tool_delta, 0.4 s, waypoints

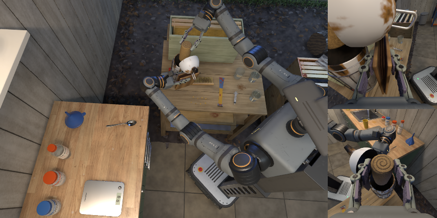R 122 814 698, -56 44 -70, -79 -4 61, 54. L 122 962 603, 87 29 39, 35 17 -92, 30. Camera 1207, 0 92 39, 100 0 0

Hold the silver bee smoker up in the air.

R438500539500497501495 L502500499501501501491
